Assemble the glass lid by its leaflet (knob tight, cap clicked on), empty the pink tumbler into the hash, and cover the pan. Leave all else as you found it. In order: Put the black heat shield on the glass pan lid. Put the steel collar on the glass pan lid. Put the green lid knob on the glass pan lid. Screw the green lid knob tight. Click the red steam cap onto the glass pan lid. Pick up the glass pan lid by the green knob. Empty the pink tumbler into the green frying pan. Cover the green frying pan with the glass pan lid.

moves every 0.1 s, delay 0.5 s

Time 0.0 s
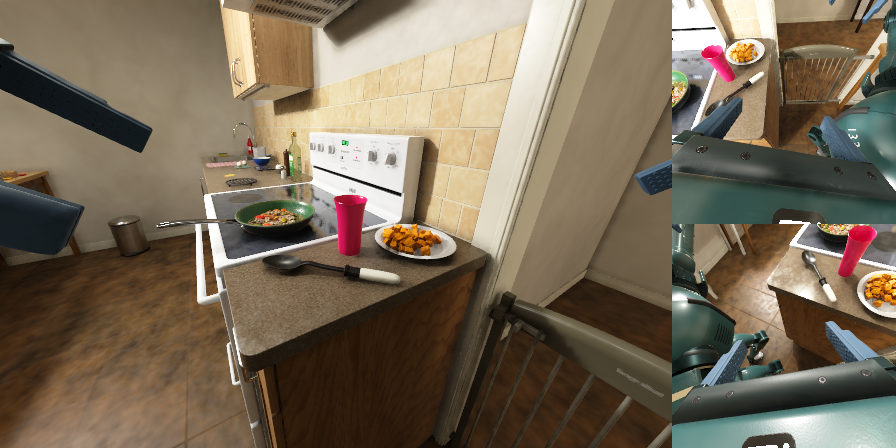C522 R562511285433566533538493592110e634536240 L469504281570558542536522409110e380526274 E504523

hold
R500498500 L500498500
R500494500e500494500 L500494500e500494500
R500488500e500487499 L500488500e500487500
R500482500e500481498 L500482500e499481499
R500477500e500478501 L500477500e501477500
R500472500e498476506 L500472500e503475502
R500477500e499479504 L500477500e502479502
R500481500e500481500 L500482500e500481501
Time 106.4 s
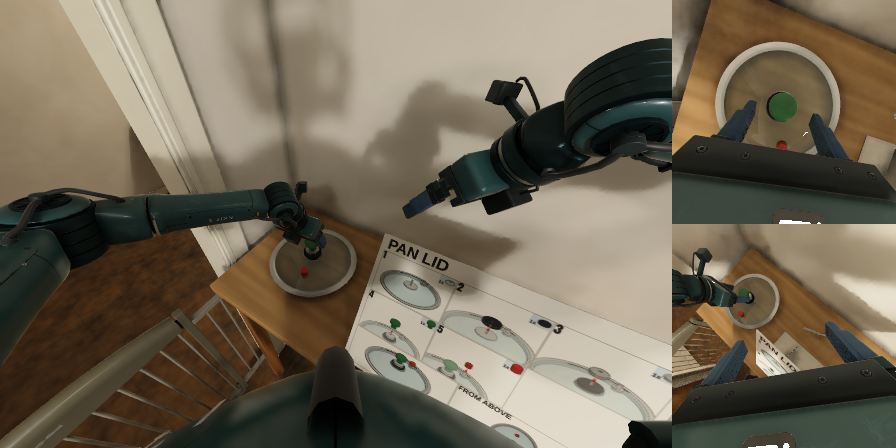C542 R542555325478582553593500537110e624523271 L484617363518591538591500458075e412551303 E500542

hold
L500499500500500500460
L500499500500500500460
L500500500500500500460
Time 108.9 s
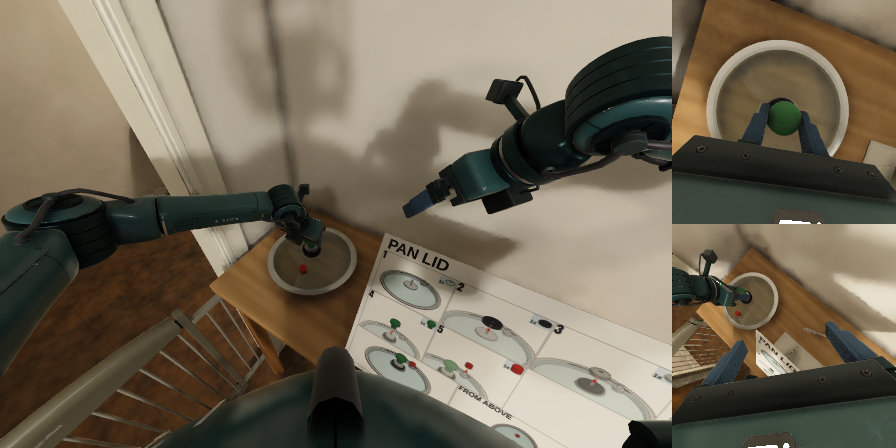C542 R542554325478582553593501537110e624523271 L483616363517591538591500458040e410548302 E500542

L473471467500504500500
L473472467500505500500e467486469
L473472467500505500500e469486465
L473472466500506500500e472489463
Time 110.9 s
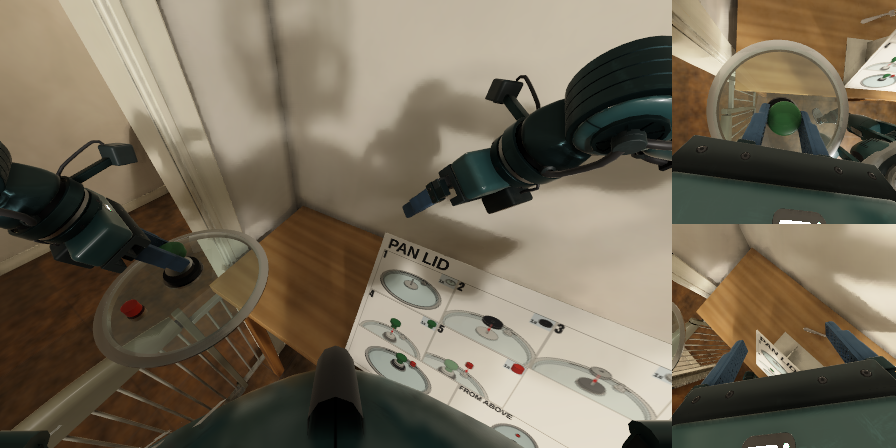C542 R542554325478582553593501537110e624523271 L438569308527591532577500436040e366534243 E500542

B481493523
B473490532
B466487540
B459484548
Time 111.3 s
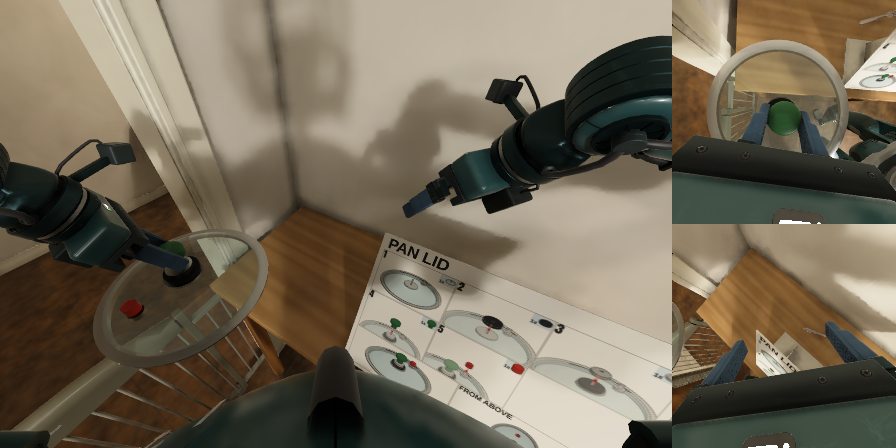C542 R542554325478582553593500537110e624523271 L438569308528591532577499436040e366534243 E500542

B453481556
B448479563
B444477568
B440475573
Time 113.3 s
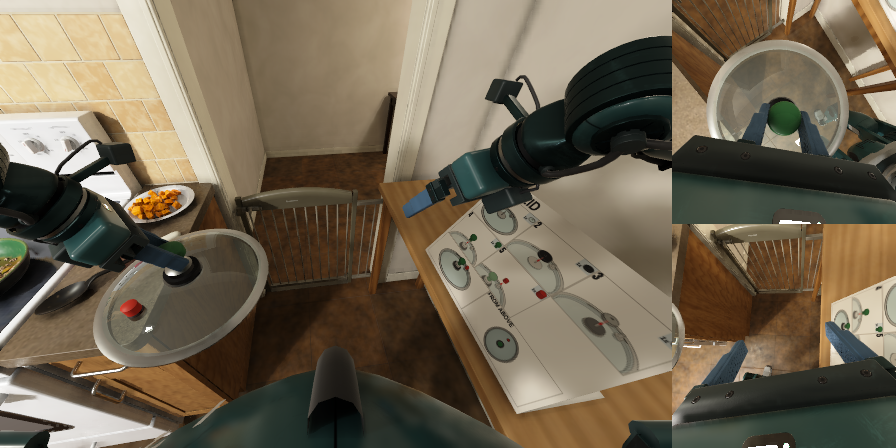C542 R542554325478582553593500537110e624523272 L438569308528591532577499436040e366535243 E500542

hold
hold
hold
hold
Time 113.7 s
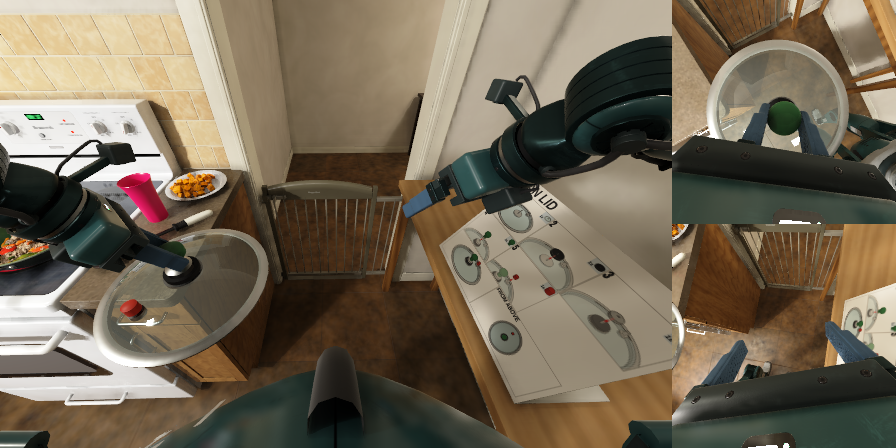C542 R542554325478582553593500537110e624523272 L438569308528591532577499436040e366535245 E500542

hold
hold
hold
hold
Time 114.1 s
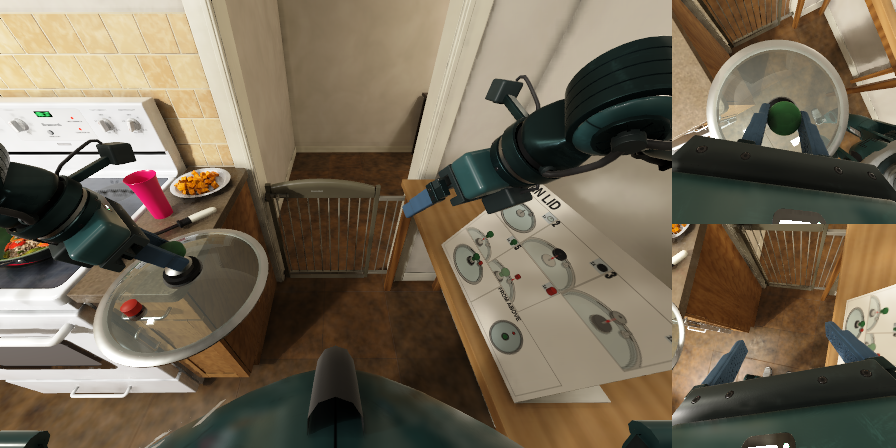C542 R542554325478582553593500537110e624523271 L438569308528591532577499436040e366534243 E500542

B500501500
B500503500
B500506500
B501508500
B501509500
B500511499
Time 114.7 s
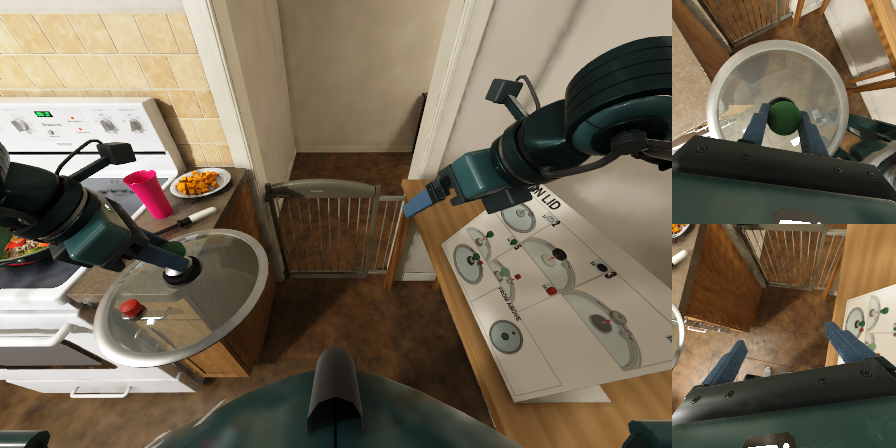C542 R542554325478582553593500537110e624523271 L438569308528591532577499436040e366534243 E500542

B500513499
B501515500
B501517500
B501519499
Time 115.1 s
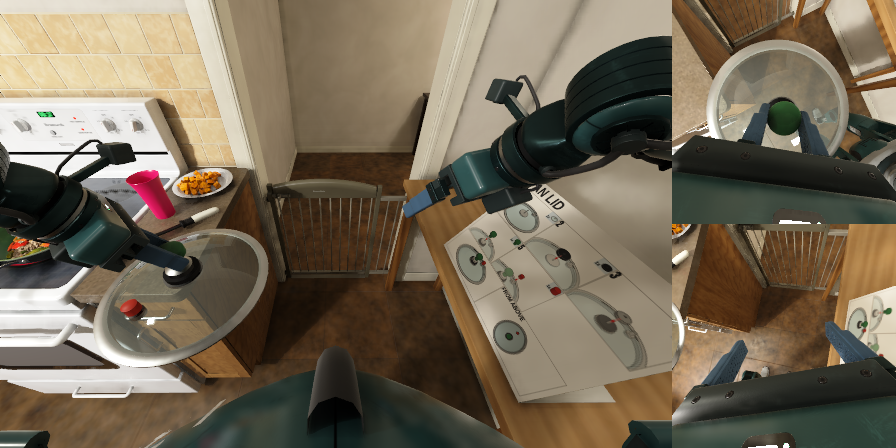C542 R542554325478582553593500537110e624523271 L438569308528591532577499436040e367535243 E500542

B501521499
B501523500
B501525500
B501526499
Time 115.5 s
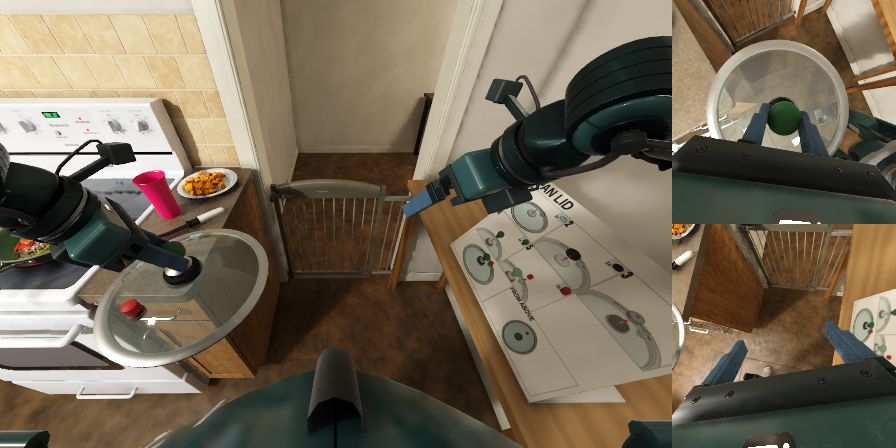C542 R542554325478582553593501537110e625523271 L438569308528591532577499436040e367535243 E500542

B501527499
B501529499
B501530499
B501532499
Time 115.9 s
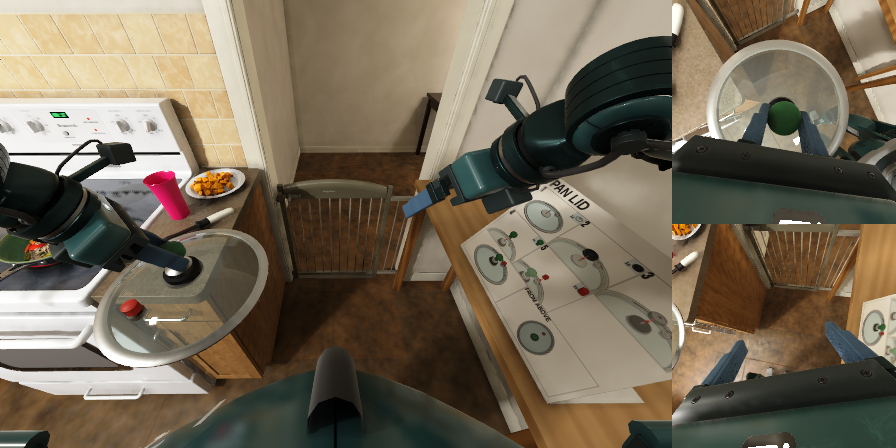C542 R542554325478582553593501537110e625523271 L438569308528591532577499436040e367534243 E500542

B501533499
B501534499
B502536499
B502537499
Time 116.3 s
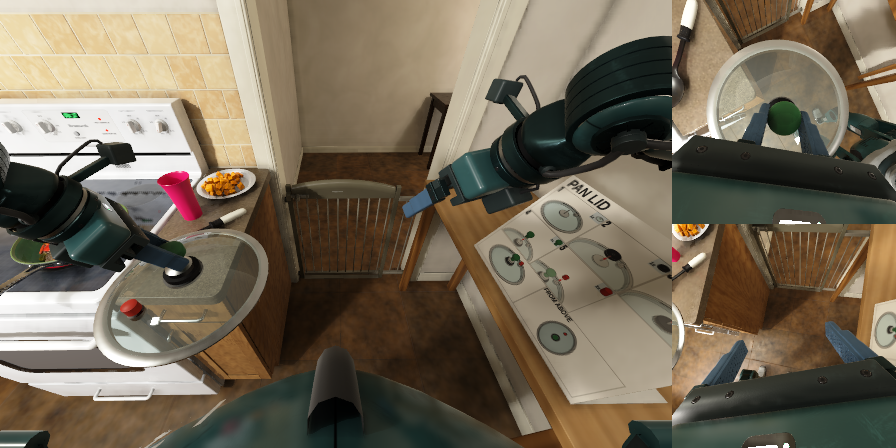C542 R542554325478582553593501537110e624523271 L438569308528591532577499436040e366534243 E500542

B501537499
B501538499
B502539499
B502540499
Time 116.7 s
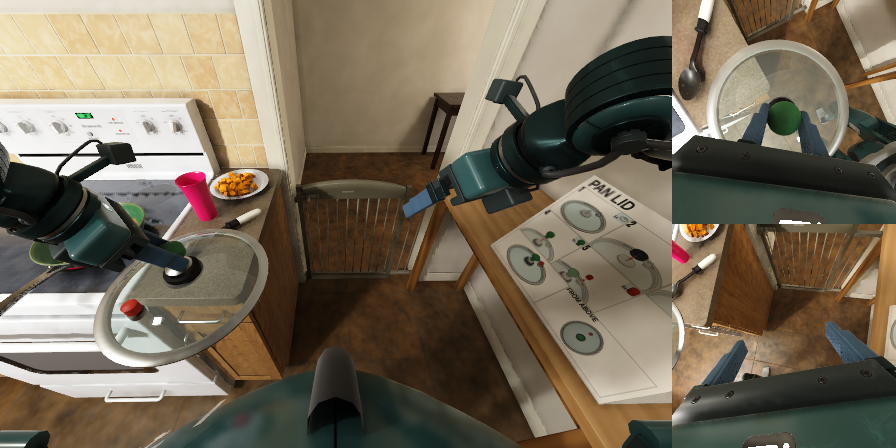C542 R541554325478582553593501537110e624523271 L438569308528591532577499436040e366535243 E500542

B501540499
B501541499
B502541499
B502542499
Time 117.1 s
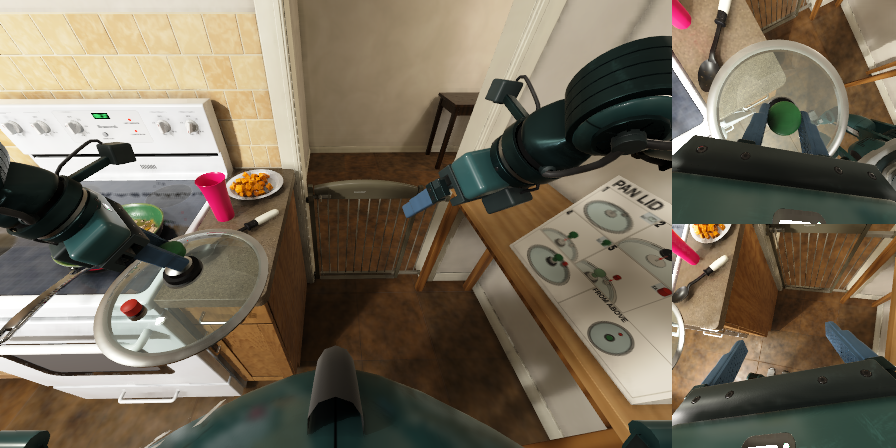C542 R541554325478582553593501537110e624523272 L438569308527591532577499436040e366534243 E500542

B502541499
B502542499
B502541499
B501542499
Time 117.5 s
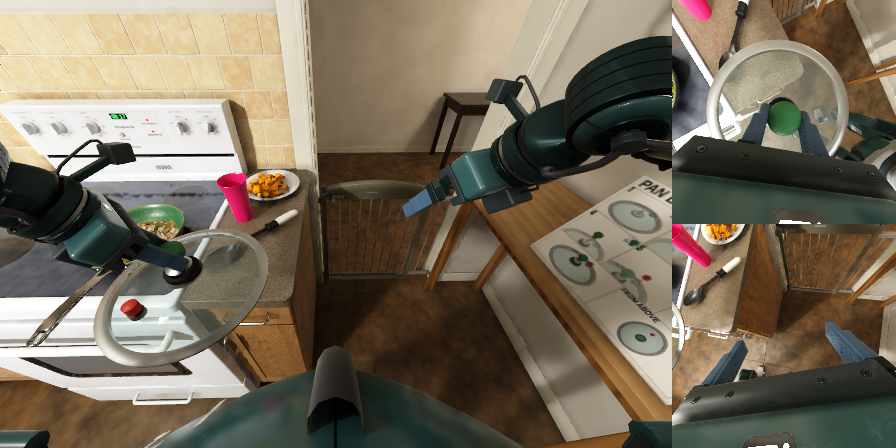C542 R542554325478582553593500537110e624523272 L438569308528591532577499436040e366535243 E500542

B501542498
B502541498
B502540499
B502540499
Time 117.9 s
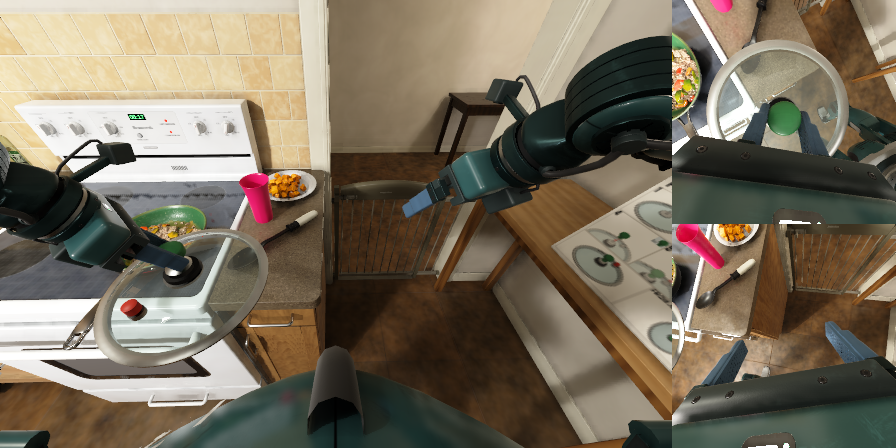C542 R542554325478582553593501537110e626523271 L438569308528591532577499436040e368535243 E500542

B501540499
B501539499
B501538499
B502537499
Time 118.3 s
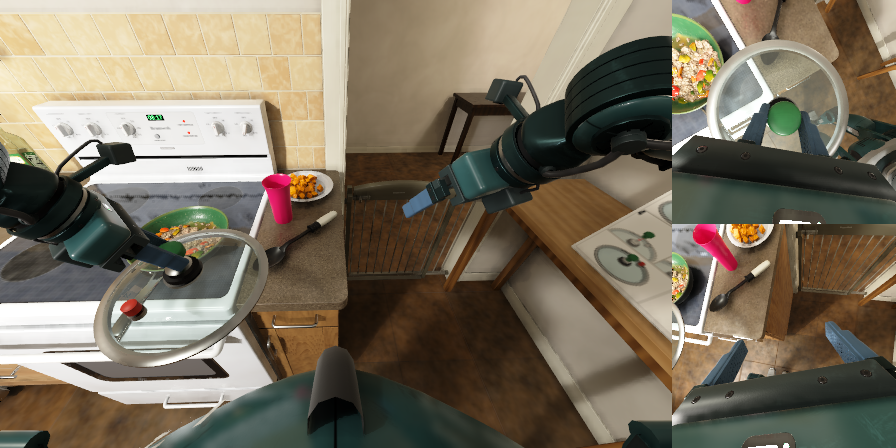C542 R542554325478582553593500537110e626523271 L438569308528591532577499436040e369535243 E500542

B502536499
B501535499
B501534499
B501533499
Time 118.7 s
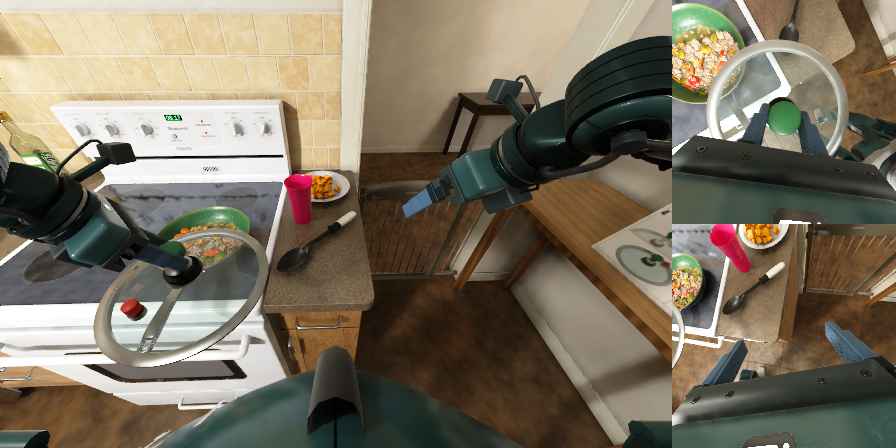C542 R542554325478582553593500537110e624523271 L438569308528591532577499436040e366535243 E500542

B502532499
B501530499
B501529499
B501527500
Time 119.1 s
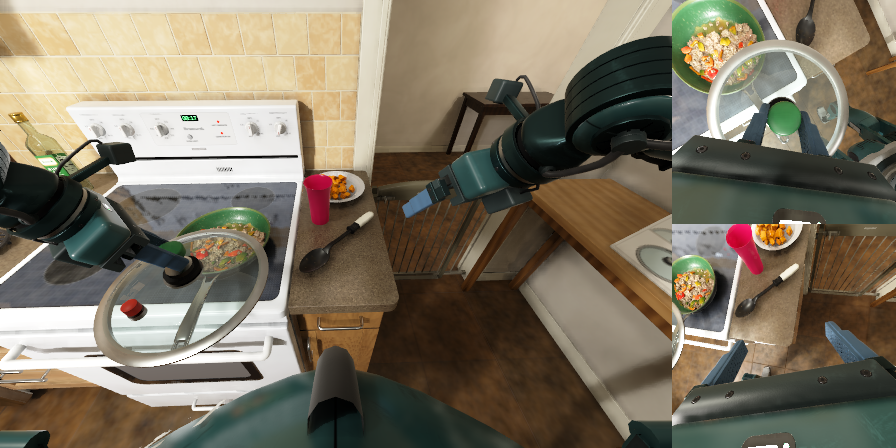C542 R542554325478582553593500537110e626523271 L438569308528591532577499436040e368534243 E500542

B501525500
B501523499
B501522499
B501521499
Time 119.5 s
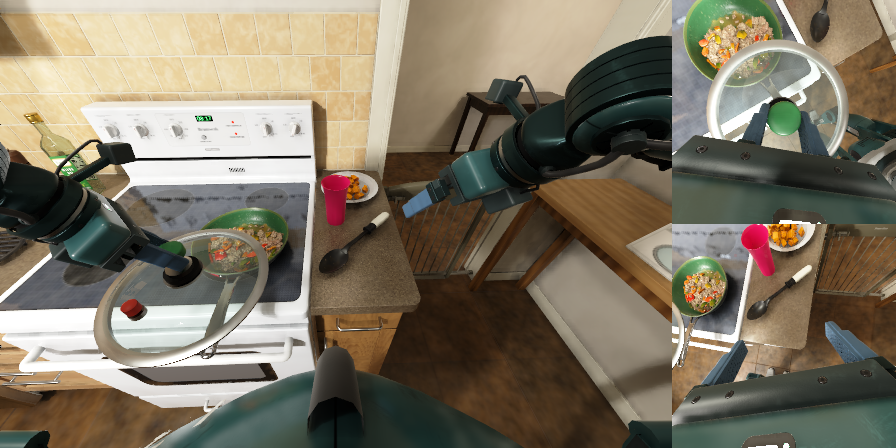C542 R542554325478582553593500537110e624523271 L438569308528591532577499436040e366534243 E500542

B501519500
B501517500
B500514500
B500512499
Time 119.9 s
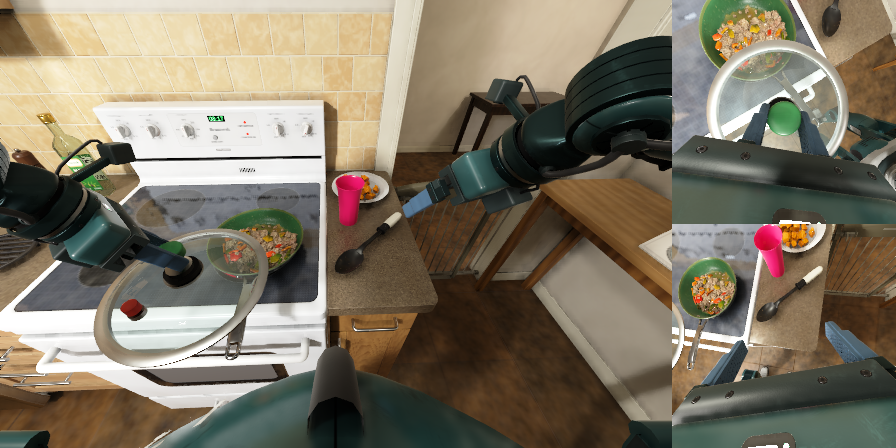C542 R542554325478582553593500537110e625523271 L438569308528591532577499436040e367534243 E500542

B500511499
B501509500
B501507500
B500505500
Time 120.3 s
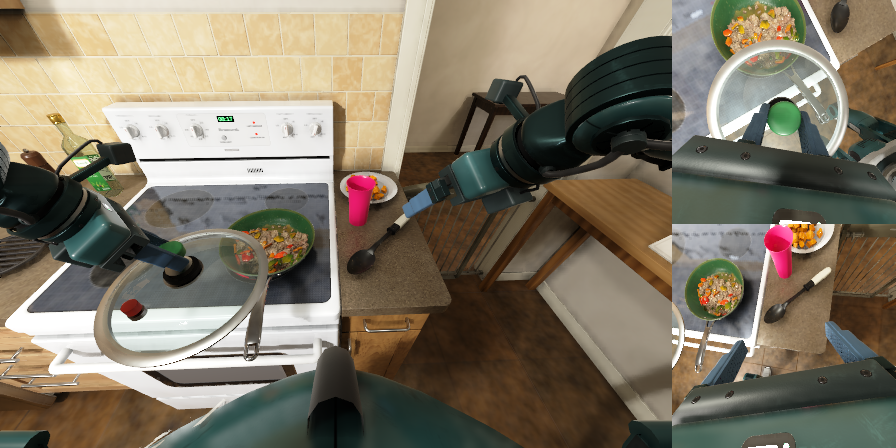C542 R542554325478582553593500537110e625523271 L438569308528591532577499436040e367534243 E500542

hold
hold
hold
hold
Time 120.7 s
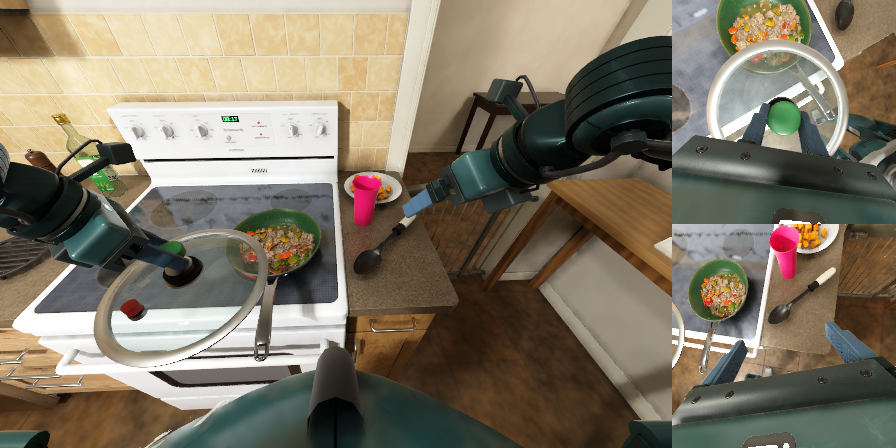C542 R542554325478582553593500537110e624523271 L438569308528591532577499436040e367534243 E500542

hold
hold
R500501500 L500499499
R500507500e500507500 L500505499e500507500
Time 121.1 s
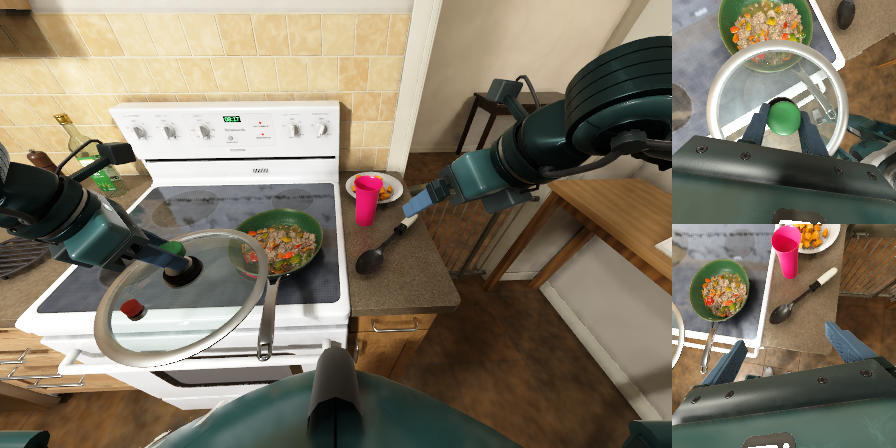C542 R542554325478582553593500537110e624523271 L438569308528591532577499436040e366535243 E500542

R500516499e500516500 L500514499e500516500
R500523499e500522500 L500521500e500521500
R501525500e501523500 L500523500e500521499
R501523500e501521500 L500521499e500520499
R500518500e500518500 L500517499e500518500
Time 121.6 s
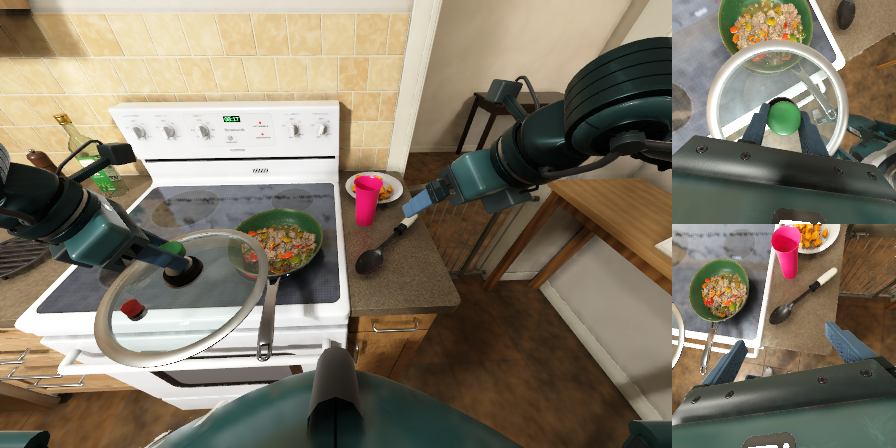C542 R541555325478582553593500537110e624523271 L438569308528591532577500436040e366535243 E500542

R500514500e499516500 L500512500e500517501
R500508500e499512500 L500506500e500514502
hold
hold
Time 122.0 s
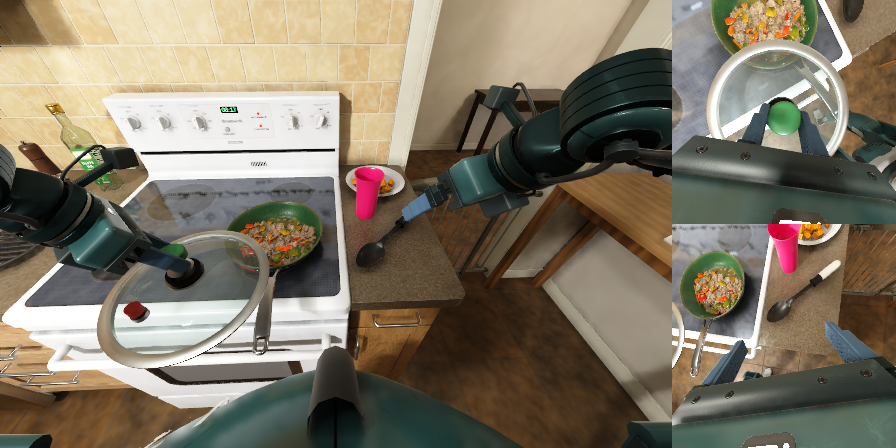C542 R542556325478582553593501537110e624523271 L438571308528591532577499436040e366534243 E500542

hold
hold
hold
hold
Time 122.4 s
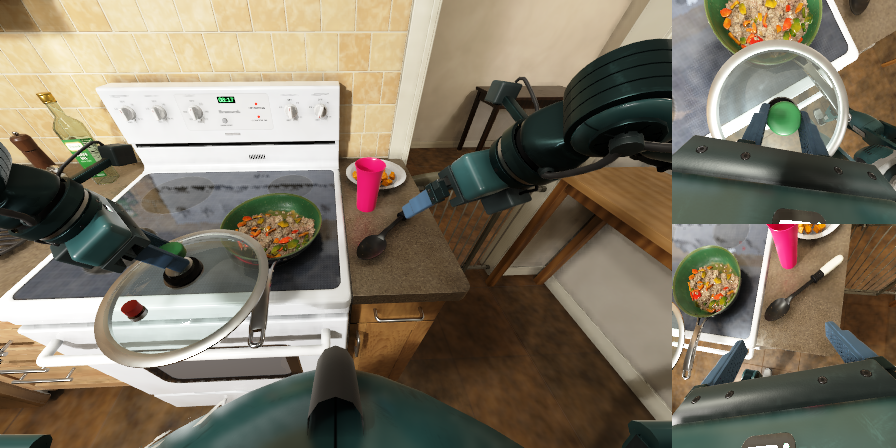C542 R542554325478582553593500537110e624523271 L438569308527591532577499436040e366534243 E500542

Re499511505
Re499519508
Re497520509
Re497518508
Re496520509
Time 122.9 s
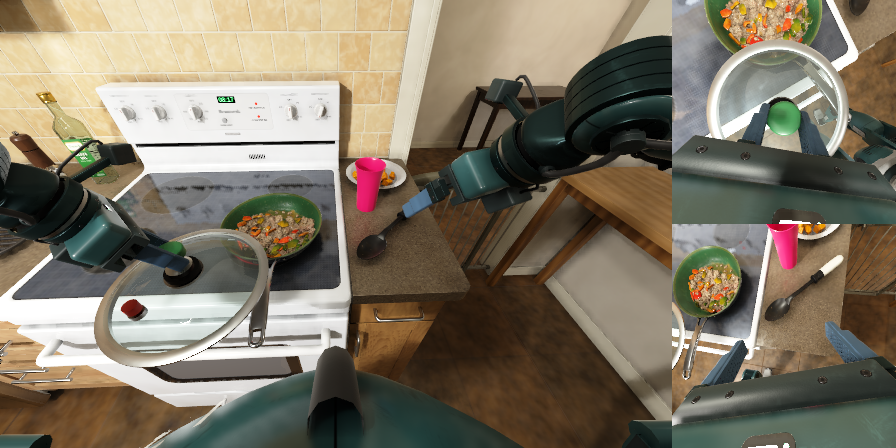C542 R541554325478582553593500537110e624523271 L438569308528591532577499436040e366535243 E500542

Re496521509
Re494522510 Le500500499
R500501499e492524510
Re492521509
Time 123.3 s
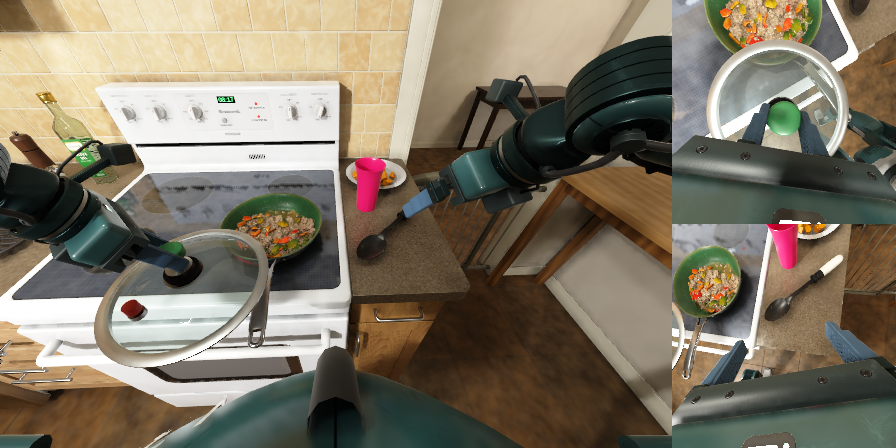C542 R542554325478582553593501537110e623529274 L438569308528591532577499436040e366535243 E500542

hold
hold
hold
hold
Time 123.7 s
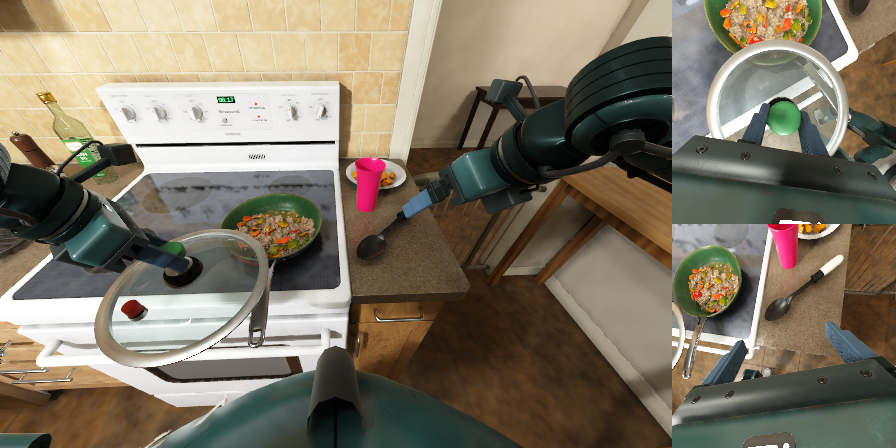C542 R542554325478582553593501537110e620540279 L438569308528591532577499436040e366535243 E500542

R500503505501500500500 L500498503500499500500
R499506511503499501500 L500497508500498500500
R497512521506499502500 L501497515500496500500
R497517530509499504500 L502497521500494500500
R496521538510498505500 L501497527501492500500
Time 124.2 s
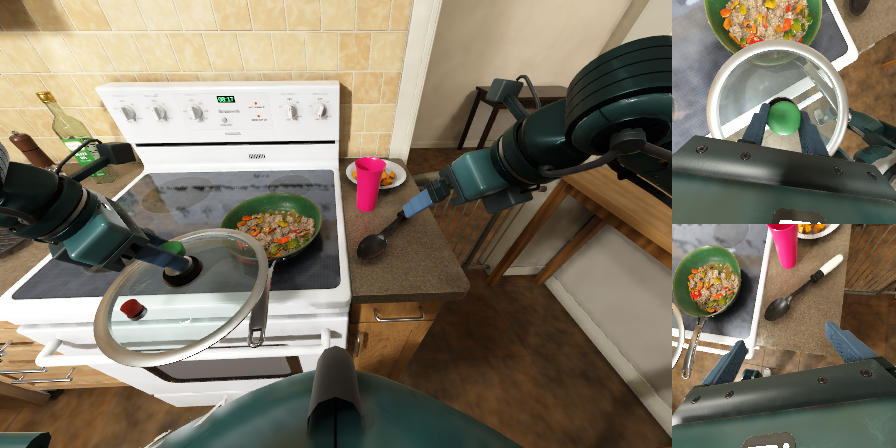C542 R542554325478582553593501537110e620543280 L438569308528591532577499436040e366535243 E500542

R495523542512498505500 L501497531501490500500
R494524544513498505500 L501496533500490500500
R495524544513497506500 L501496534500490500500e510493528
R495524544513497506500 L501496534501490500500e510492525
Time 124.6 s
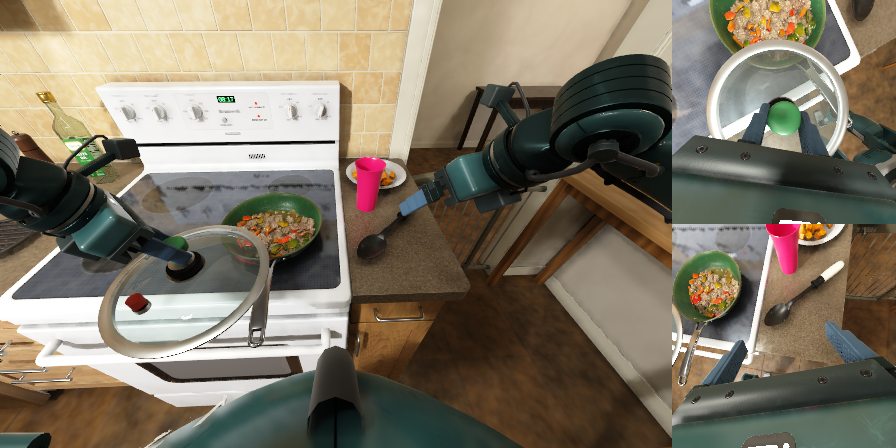C542 R540558331476578557592500538110e620547279 L438569313526591533579499439040e367534249 E500542

R495524543513498505500 L501495533501490500500e511492524
R495523541513498505500 L501495533501491500500
R496520538512498505500 L501495532501491500500
R497515529509498504500 L501496529501491500500
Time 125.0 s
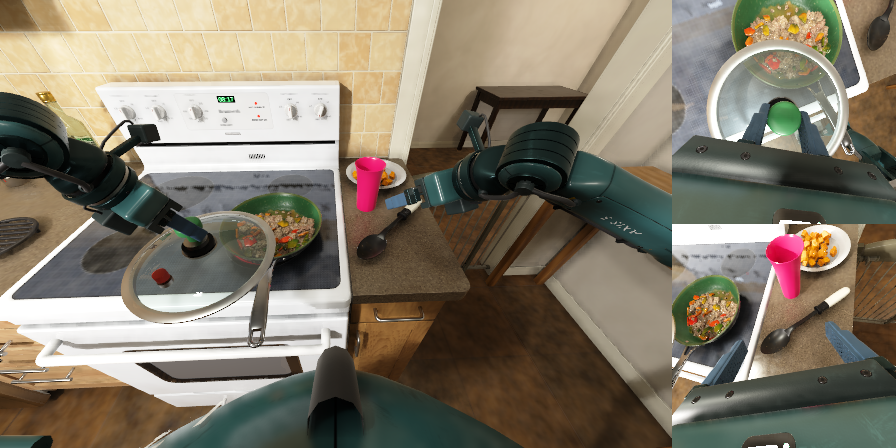C542 R538567349469566568591501541110e619556277 L438568326521591536587499451040e371532260 E500542

R498510520506499503500 L501496524500493500500
R499505511504500502500 L501497516500495500500
L501497509501497500500
L500497504
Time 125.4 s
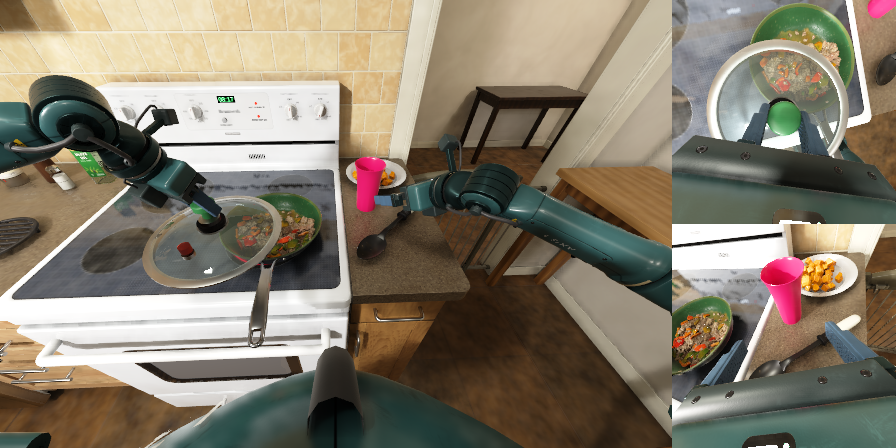C542 R536576365462552577590500544110e616562278 L439567339516591539593500463040e374530268 E500542

hold
L500498499500500500500
hold
hold
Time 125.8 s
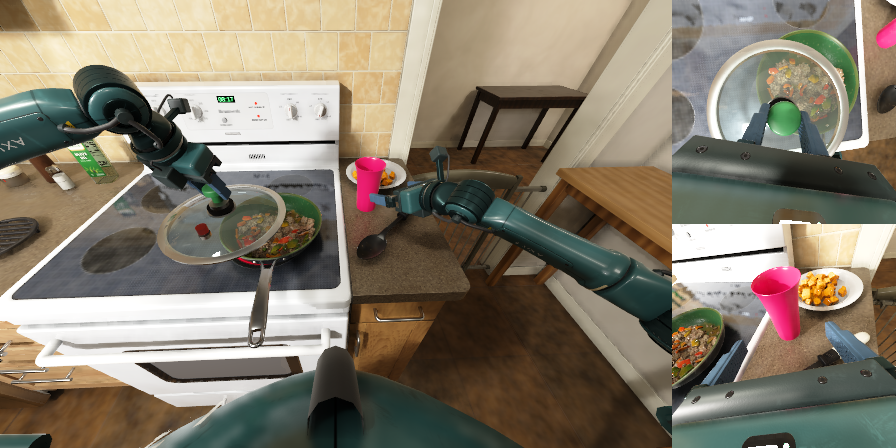C542 R535581375459543580589500546110e612568279 L439567349512591540596500473040e379529276 E500542

R500500500
L500497500
hold
R499500501 L498497500500500500504
R498501504 L493498501
R496503510 L485499504
R493506516 L476500508500499500504
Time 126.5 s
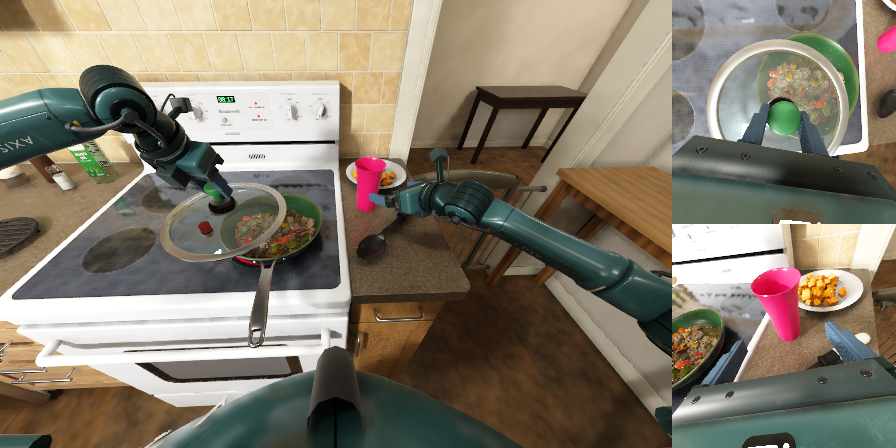C542 R535581375459542581589500546110e612568279 L439567351511591541597500474040e380529277 E500542

R490507519 L468500511
R489508521 L461500513
R489508521 L457501514
R490507521 L456501514
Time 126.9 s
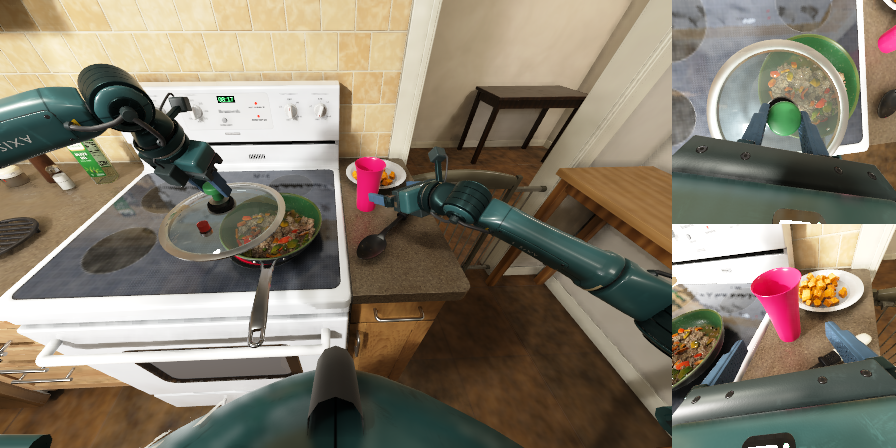C542 R534582376459542581589500546110e611568281 L437567351511591541597500474040e379529276 E500542

R490507520 L460500513e497500495
R490507520 L465499512e498498496
R491507519 L473499509
R492508518 L482499506
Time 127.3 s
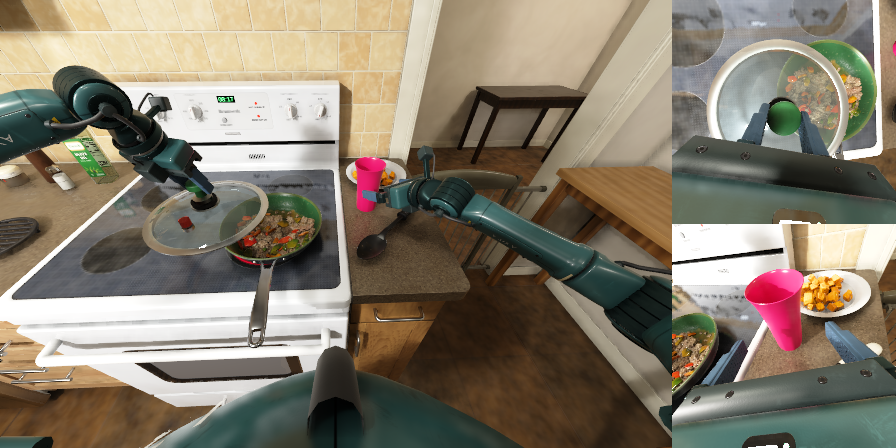C542 R531585384459542581589500546110e605570285 L426568356511591540597500474040e377530273 E500542

R493506515 L490498503
R495503510
R497501505
L501497499500500501500
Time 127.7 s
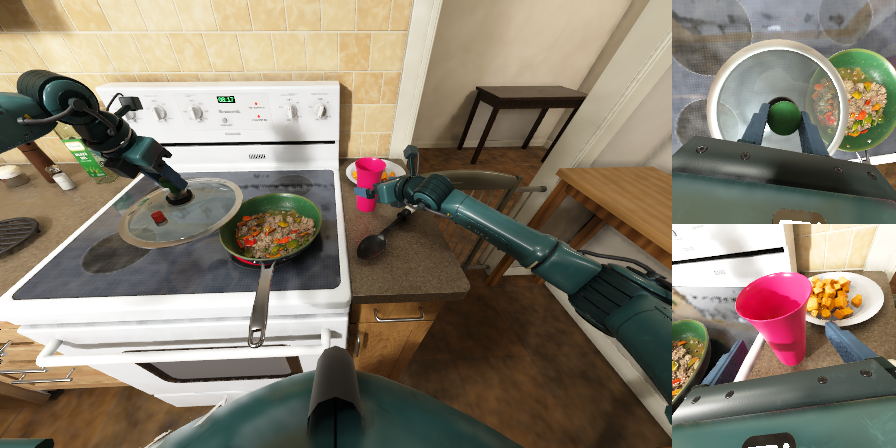C542 R526588393459542581589500546110e598571291 L409569362511591541597499474040e375531270 E500542

R500500500
hold
R501500500500500500495
hold
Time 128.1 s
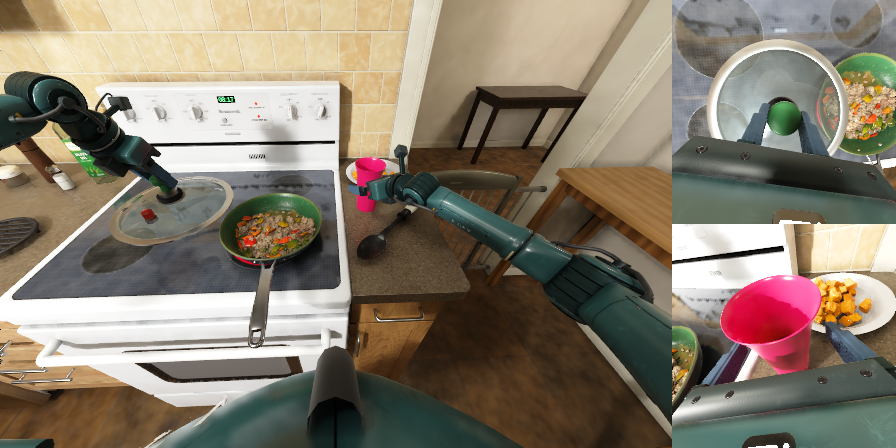C542 R523591399459542581589500546110e592570295 L403570364511591541597500475040e375532270 E500542

R500499499500500500495
hold
R500500499500500500495
R501500500
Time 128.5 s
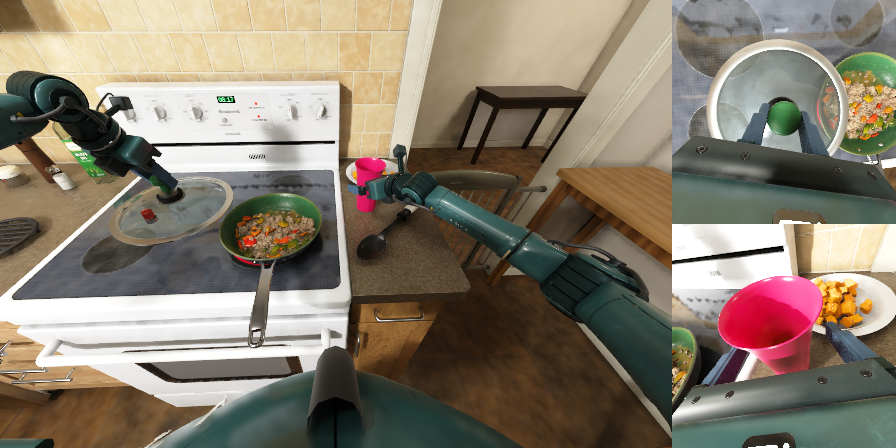C542 R522591400459542581589500546109e591570295 L403569364510591541597500475040e376532271 E500542

R501500500500500500495
hold
R500499499500500500495
hold
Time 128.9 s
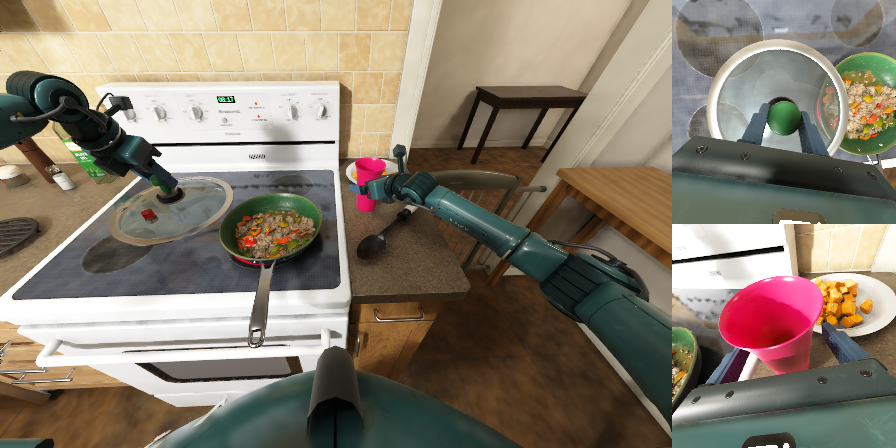C542 R522591400459542581589500546100e591570295 L403569364510591541597500475040e376532271 E500542

R500499500500500500495
hold
R500500500500500500495
hold
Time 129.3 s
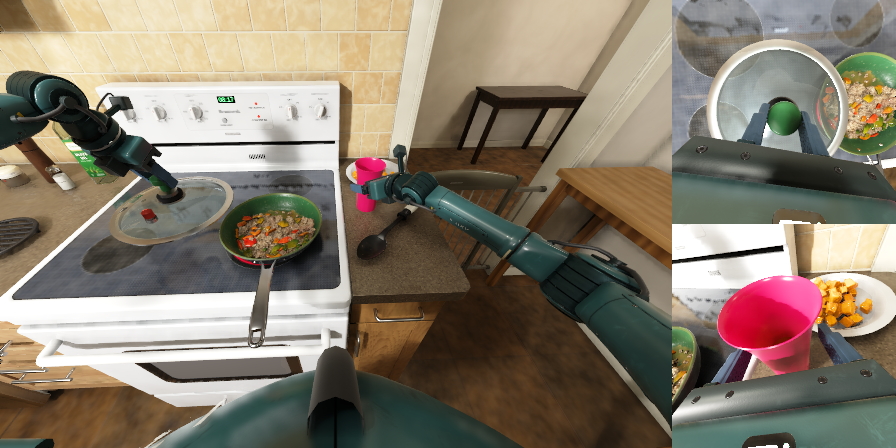C542 R523591400459543581589500546090e591570295 L403569364510591541597500475040e376532271 E500542

R500500499500500500495
hold
R501500499500500500495
hold
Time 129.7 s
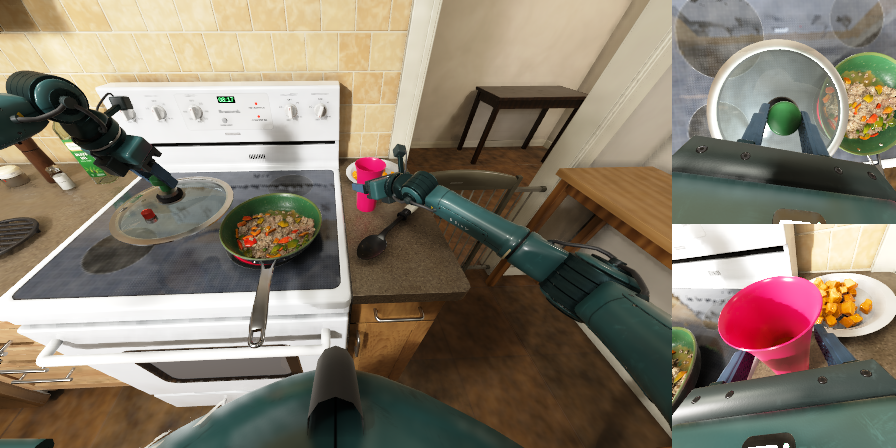C542 R522591400459543580589500546080e591570295 L403569364510591541597500475040e376532271 E500542

hold
hold
R500500500500500500495
hold
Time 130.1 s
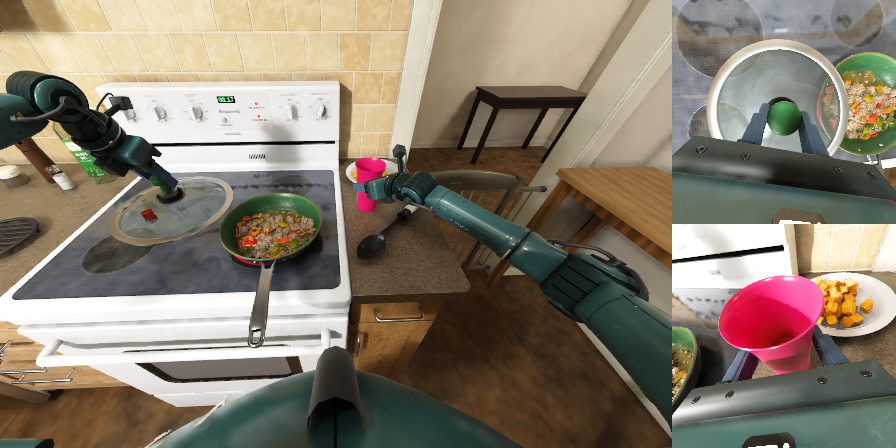C542 R522591400459543580589500546070e591570295 L403569364510591541597500475040e376532271 E500542

hold
hold
hold
L501497499
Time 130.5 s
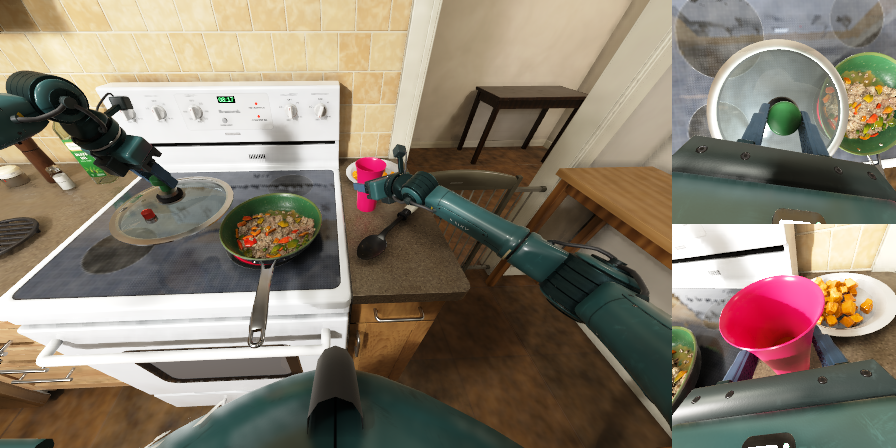C542 R522591400459543580589500546069e591570295 L403569364510591541597500475040e376532271 E500542

hold
hold
hold
R501498500
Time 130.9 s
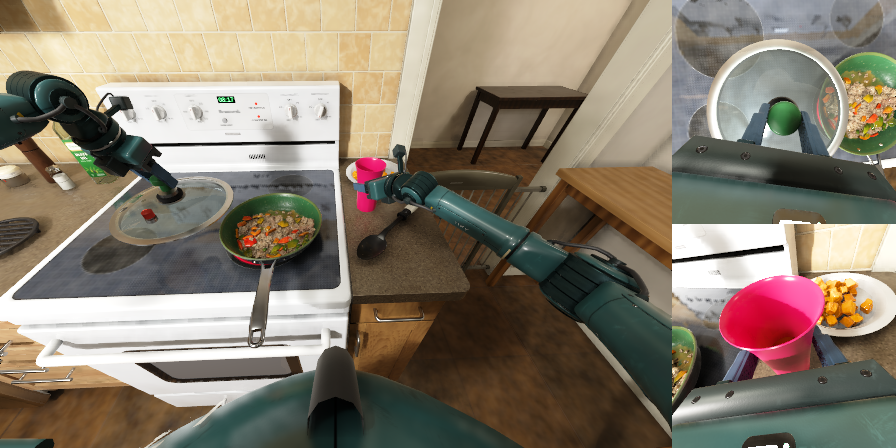C542 R522591400459543580589500546069e591570295 L403569364510591541597500475040e376532271 E500542

R501495500
R501490499e504494501
R501484497501500501500e506493501
R502478494e508493499
R503475491501500500500e510492498
R500474489502499499500
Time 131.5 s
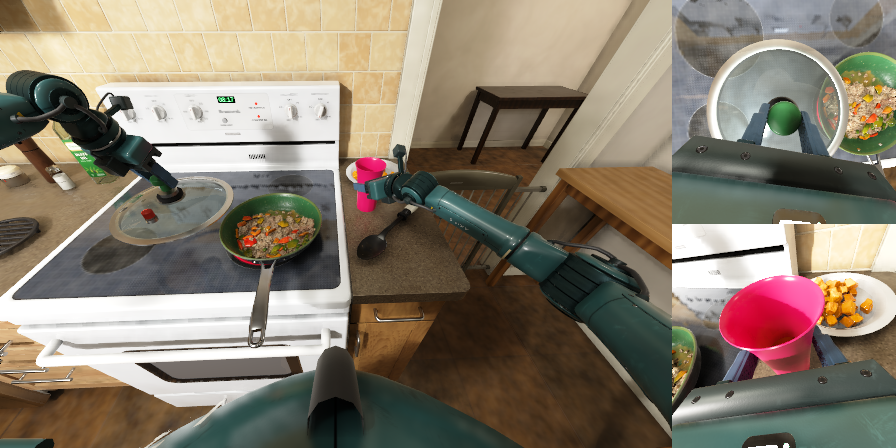C542 R523591400459543580589500546069e591570295 L403569364510591541597500475040e376531271 E500542

R496478488503497497500
R489483489504495495500
R482489490505493492500
R474493491506491490500
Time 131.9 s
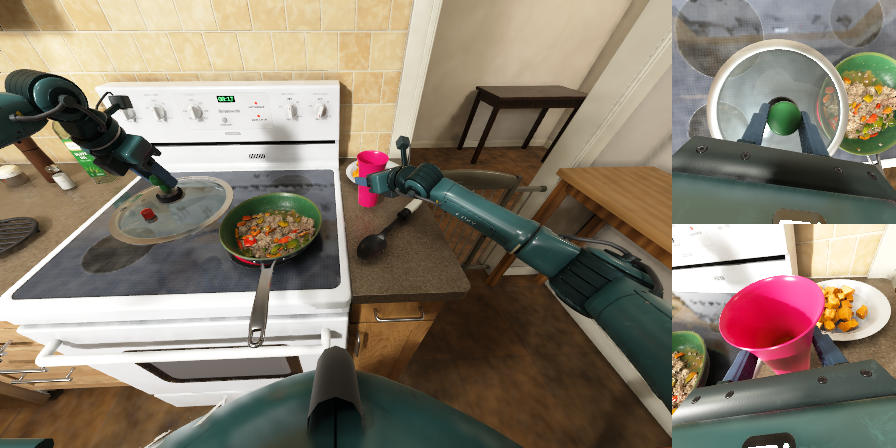C542 R523584398459542581589500546069e593568295 L403569364510591541597500475040e376531270 E500542

R469497491507490489500
R467499492508490489500
R468499492508490489500
R468500492508490488500e486492510
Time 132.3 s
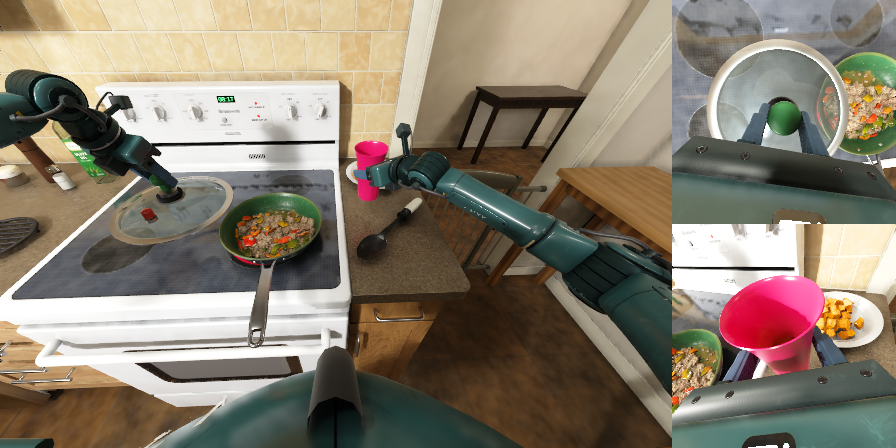C542 R519575393457541580585490551069e595564295 L403569364510591541597500475040e376531271 E500542

R468500492508490488500
R467499492508490488500
R468499491507490489500
R468499491507489489500
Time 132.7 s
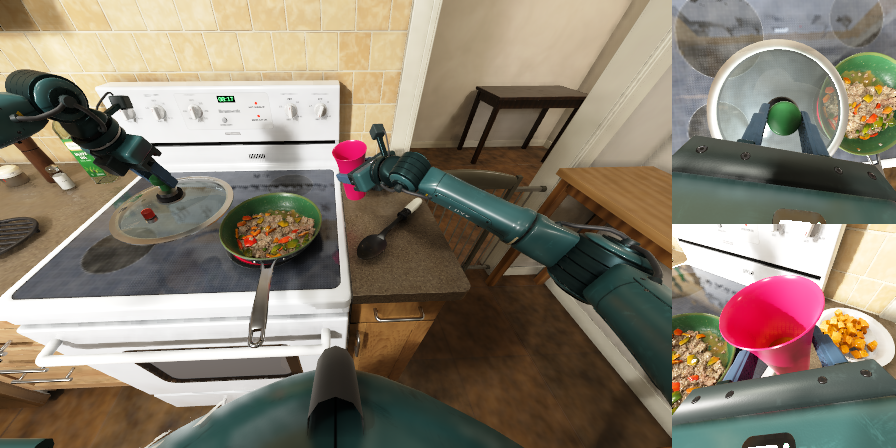C542 R506575390452540578574471561069e590563299 L403569364510591541597500475040e376531271 E500542

R468500492508489488500
R470500492508491489500
R474500493507492490500
R480499494505493493500
